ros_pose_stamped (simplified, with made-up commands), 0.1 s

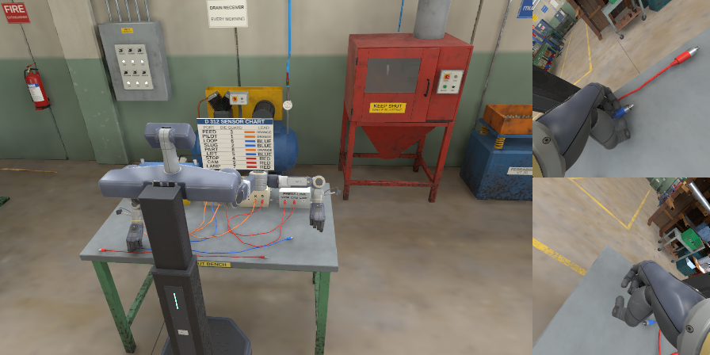R 284 -614 76, 0 -3 -100, -100 -2 0, 9, tips 17 30 106, 18 64 108, 7 44 74, -10 40 66, -22 39 59. L 147 333 -5, 0 3 -100, 100 5 0, 8, tips 17 -30 106, 18 -64 107, 6 -43 74, -10 -41 66, -21 -39 59. Base. Camera -1164 -545 1232, 85 12 -51, 12 -99 -3
right_pose: {position: {x: 0.2838, y: -0.6145, z: 0.0763}, orientation: {x: 0.715, y: -0.699, z: 0.011, w: 0.008}}
right_gripper: {position: 0.0087}
right_thumb: {thumb_x: 0.0170, thumb_y: 0.0303, thumb_z: 0.1062}
right_index: {index_x: 0.0177, index_y: 0.0643, index_z: 0.1077}
right_middle: {middle_x: 0.0065, middle_y: 0.0436, middle_z: 0.0738}
right_ring: {ring_x: -0.0101, ring_y: 0.0402, ring_z: 0.0659}
right_little: {little_x: -0.0217, little_y: 0.0390, little_z: 0.0594}
left_pose: {position: {x: 0.1467, y: 0.3329, z: -0.0051}, orientation: {x: -0.690, y: -0.724, z: -0.009, w: 0.011}}
left_gripper: {position: 0.0082}
left_thumb: {thumb_x: 0.0170, thumb_y: -0.0303, thumb_z: 0.1060}
left_index: {index_x: 0.0177, index_y: -0.0640, index_z: 0.1069}
left_middle: {middle_x: 0.0061, middle_y: -0.0432, middle_z: 0.0742}
left_ring: {ring_x: -0.0100, ring_y: -0.0406, ring_z: 0.0658}
left_little: {little_x: -0.0212, little_y: -0.0393, little_z: 0.0593}
base: {forward: 0.0000, left: 0.0000, turn_left: 0.000}

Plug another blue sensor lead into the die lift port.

right_pose: {position: {x: 0.2838, y: -0.6141, z: 0.0765}, orientation: {x: 0.715, y: -0.699, z: 0.011, w: 0.008}}
right_thumb: {thumb_x: 0.0165, thumb_y: 0.0305, thumb_z: 0.1059}
right_index: {index_x: 0.0177, index_y: 0.0643, index_z: 0.1076}
right_middle: {middle_x: 0.0065, middle_y: 0.0437, middle_z: 0.0739}
right_ring: {ring_x: -0.0101, ring_y: 0.0400, ring_z: 0.0657}
right_little: {little_x: -0.0216, little_y: 0.0390, little_z: 0.0595}
left_pose: {position: {x: 0.1475, y: 0.3320, z: -0.0090}, orientation: {x: -0.693, y: -0.720, z: -0.010, w: 0.011}}
left_gripper: {position: 0.0046}
left_thumb: {thumb_x: 0.0170, thumb_y: -0.0343, thumb_z: 0.1060}
left_index: {index_x: 0.0177, index_y: -0.0610, index_z: 0.1079}
left_middle: {middle_x: 0.0060, middle_y: -0.0433, middle_z: 0.0745}
left_ring: {ring_x: -0.0100, ring_y: -0.0406, ring_z: 0.0653}
left_little: {little_x: -0.0209, little_y: -0.0393, little_z: 0.0593}
